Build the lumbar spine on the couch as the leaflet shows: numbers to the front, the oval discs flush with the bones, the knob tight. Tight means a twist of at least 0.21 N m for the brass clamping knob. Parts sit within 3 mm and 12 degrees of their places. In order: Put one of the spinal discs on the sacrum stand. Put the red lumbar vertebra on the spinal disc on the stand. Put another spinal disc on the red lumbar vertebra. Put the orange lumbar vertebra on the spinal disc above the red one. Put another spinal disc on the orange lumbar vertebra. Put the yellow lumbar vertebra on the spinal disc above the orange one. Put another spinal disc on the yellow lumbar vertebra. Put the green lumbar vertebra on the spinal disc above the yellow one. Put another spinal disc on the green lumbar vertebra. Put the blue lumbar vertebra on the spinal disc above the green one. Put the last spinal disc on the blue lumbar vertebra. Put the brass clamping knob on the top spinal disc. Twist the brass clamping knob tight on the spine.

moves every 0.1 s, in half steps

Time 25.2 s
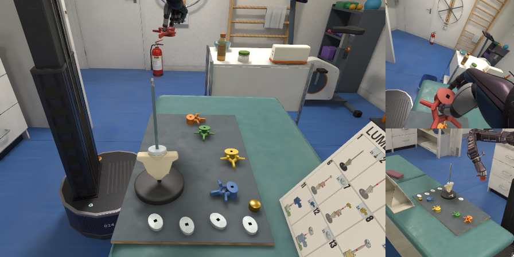C531 R479533470471595510532500595019t513518605i513561605m506537553r492535548l482534544e439483398

Rt503517496i502484496r500501499l500501499
hold
hold
B500499500
B498496502
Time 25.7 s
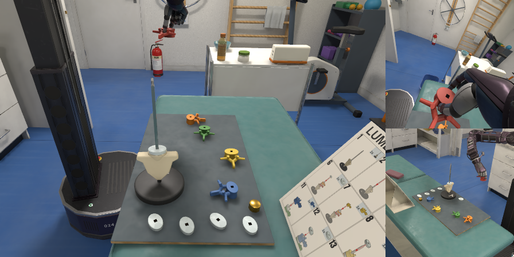C531 R479534470470595510531500595019t514518605i513561605m506537553r492536547l482535543e439485398

B495490505
B491483508
B488477510
B485471513
B483465516
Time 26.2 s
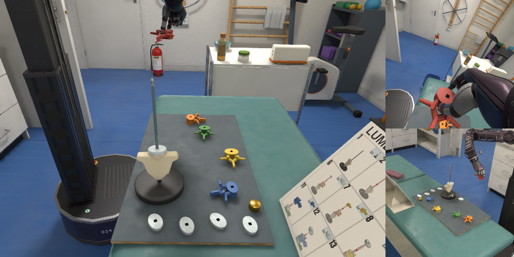C531 R478534463470595509528500596019t514518605i513561605m506537553r492536547l482535543e440485389

B480460519
B478456521
B476451522
Rt500517496 B474447523
B473445525
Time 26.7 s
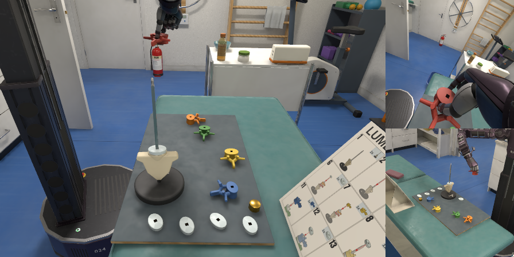C531 R475534443469595506520500598019t514518605i513561605m506537553r492536547l482535543e443485367

B472443527
B471441527
B471440527
B470439528
B471441527
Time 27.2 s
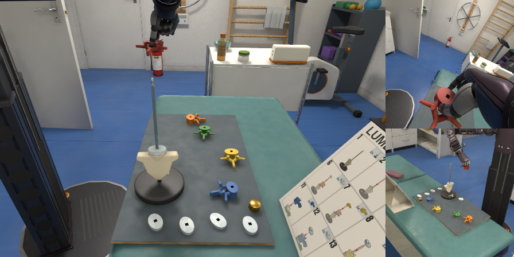C531 R474534417469595503510500600019t513518605i513561605m506537553r492536547l482535543e450485339

B471441527
B473444526
R500500502 B474447524
B476450522
B477453521
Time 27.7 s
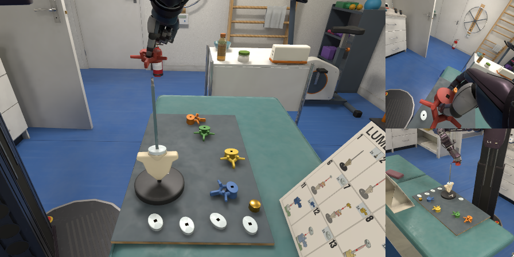C531 R476534393469595500501500600019t513518605i513561605m506537553r492536547l482535543e460485313

B480459519
B482464517
B484470514
B487475512
B491481509
